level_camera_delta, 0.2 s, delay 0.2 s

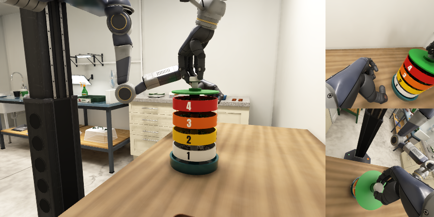R 91 3 572, 14 97 -18, -62 23 75, 24, tips 15 28 124, 21 67 125, 4 68 125, -12 62 122, -28 64 109. L 158 108 732, -27 71 -65, -93 0 38, 29, tips 16 -16 107, 16 -77 108, 6 -43 74, -10 -40 66, -22 -40 59. Base. Camera 268, 0 16 99, 100 1 0

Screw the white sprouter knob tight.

R500500502500608500485t503520494i499487496m500493497r500500500l500500500 L500500500500500500501t500500500i500500500m500500500r500500500l500500500 B500500500
